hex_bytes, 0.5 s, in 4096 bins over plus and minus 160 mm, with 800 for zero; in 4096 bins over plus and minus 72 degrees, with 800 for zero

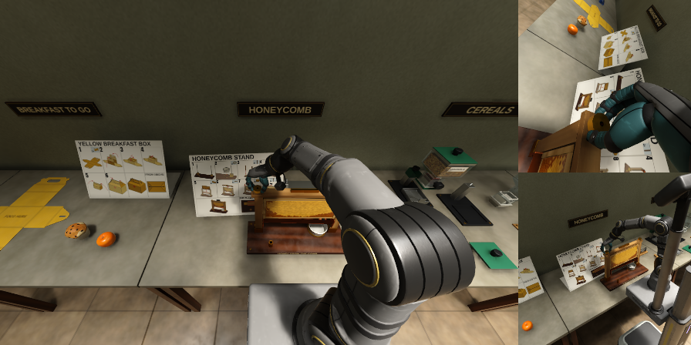R -4 483 405, 1 100 -1, -90 2 43, 21, tips 14 23 104, 20 57 105, 5 57 105. Base. Head 0 45. Camera 784, 0 71 71, 100 0 0

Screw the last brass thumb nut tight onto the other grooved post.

8048027FA7FB802C8CEC98088147F9800800800800800800800800800800800
